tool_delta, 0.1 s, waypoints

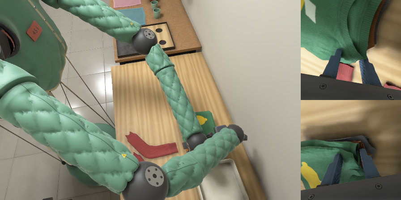R 275 1007 413, -9 95 29, 18 31 -93, 36. L 137 1005 385, -2 95 31, 17 31 -94, 36. Base. Camera 1073, -5 83 56, 100 6 0

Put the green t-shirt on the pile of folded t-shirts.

R499527486486500501500 L500527486486500499500 B500500500
